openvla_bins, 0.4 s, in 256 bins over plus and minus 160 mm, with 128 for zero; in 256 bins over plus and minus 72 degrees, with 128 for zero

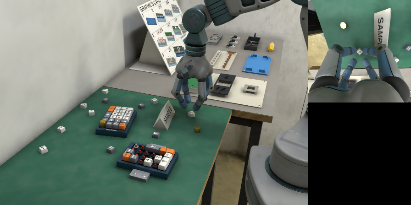R 119 -1 1049, -1 89 46, -38 -42 82, 31, tips 0 -25 157, 25 0 157, 0 25 157, -25 0 157. Base. Camera 530, 1 -89 -46

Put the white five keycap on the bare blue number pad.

129 131 132 128 126 128 50 128 128 128 128 128 128 128 128 128 128 128 128 128 128 128
